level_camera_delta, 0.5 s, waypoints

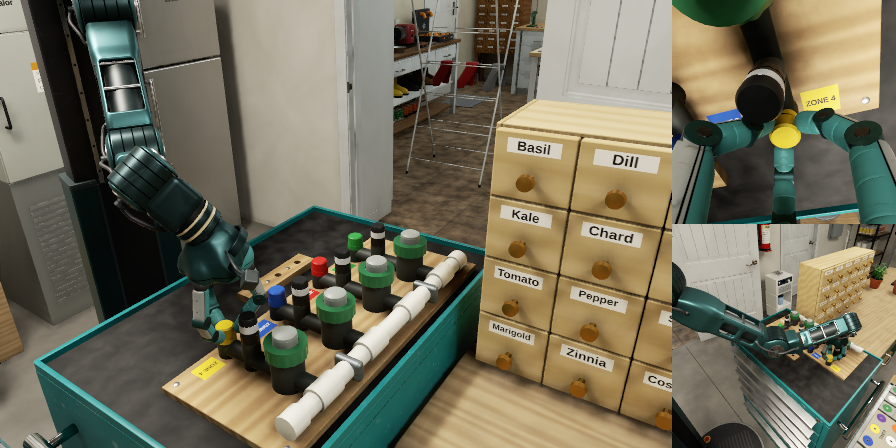R -175 453 639, -1 100 3, -99 0 -16, 22, tips 0 -18 152, 17 10 152, -18 11 152. Base. Camera 504, -2 42 91, 100 4 0

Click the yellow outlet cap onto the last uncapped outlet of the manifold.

R499489502500512500519t500489500i509505500m491505500 B500500500
